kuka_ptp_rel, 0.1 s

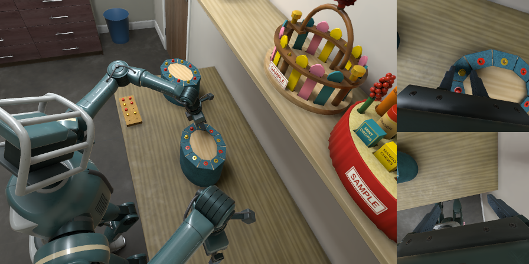R joints -14 140 38 92 -41 100 -150, 385 -288 413, 0 0 -100, 0 -100 0, 110. L joints 108 42 -107 87 -90 72 -136, 587 238 183, 34 0 -94, 0 -100 0, 36. Torso joints 346. Base. Camera 263 -437 1080, 26 56 -79, 94 -33 7

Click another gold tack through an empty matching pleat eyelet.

L: GRIP(47.4)
